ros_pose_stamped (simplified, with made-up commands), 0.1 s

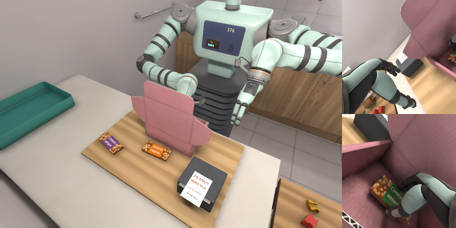R 488 0 36, 0 0 -100, 100 0 0, 45, tips 13 10 105, 18 67 105, 3 68 105. L 454 208 210, 0 0 -100, -100 0 0, 69, tips 13 1 105, 18 -80 105, 4 -80 105. Base. Camera 940 244 600, -64 -38 -67, -53 85 2
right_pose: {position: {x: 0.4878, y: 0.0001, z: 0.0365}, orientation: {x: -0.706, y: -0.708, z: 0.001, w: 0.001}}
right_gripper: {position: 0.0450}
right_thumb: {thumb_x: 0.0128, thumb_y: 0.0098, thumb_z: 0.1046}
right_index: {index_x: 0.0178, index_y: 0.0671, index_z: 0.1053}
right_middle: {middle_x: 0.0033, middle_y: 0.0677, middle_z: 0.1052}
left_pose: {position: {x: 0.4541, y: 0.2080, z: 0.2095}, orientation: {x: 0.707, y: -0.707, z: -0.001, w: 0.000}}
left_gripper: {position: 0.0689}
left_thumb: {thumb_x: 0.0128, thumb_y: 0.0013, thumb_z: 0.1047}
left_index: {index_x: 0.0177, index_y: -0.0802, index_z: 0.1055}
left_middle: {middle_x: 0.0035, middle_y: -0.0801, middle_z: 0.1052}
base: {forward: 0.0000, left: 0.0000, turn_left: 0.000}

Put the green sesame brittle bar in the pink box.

right_pose: {position: {x: 0.4874, y: 0.0001, z: 0.0296}, orientation: {x: -0.707, y: -0.708, z: 0.001, w: 0.001}}
right_gripper: {position: 0.0313}
right_thumb: {thumb_x: 0.0128, thumb_y: 0.0117, thumb_z: 0.1046}
right_index: {index_x: 0.0178, index_y: 0.0661, index_z: 0.1053}
left_pose: {position: {x: 0.4540, y: 0.2084, z: 0.2094}, orientation: {x: 0.707, y: -0.707, z: -0.001, w: 0.001}}
left_thumb: {thumb_x: 0.0129, thumb_y: 0.0015, thumb_z: 0.1047}
left_index: {index_x: 0.0177, index_y: -0.0804, index_z: 0.1054}
left_middle: {middle_x: 0.0035, middle_y: -0.0808, middle_z: 0.1052}
